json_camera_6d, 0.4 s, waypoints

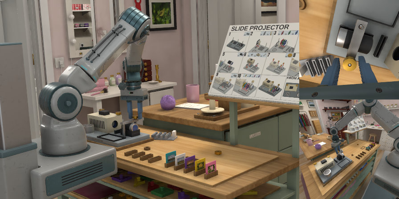R -62 72 1915, 5 99 16, -90 -3 44, 35. Base. Camera 505, -5 -98 -17
{"arm": {"position": [-0.062, 0.072, 1.915], "rotation": [-0.436, 0.171, -0.883, -0.898, -0.026, 0.439], "gripper": 0.035}, "base": [0.000, 0.000, 0.000]}

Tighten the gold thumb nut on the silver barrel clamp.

{"arm": {"position": [-0.063, 0.072, 1.914], "rotation": [-0.698, 0.156, -0.699, -0.714, -0.081, 0.695], "gripper": 0.000}, "base": [0.000, 0.000, 0.001]}
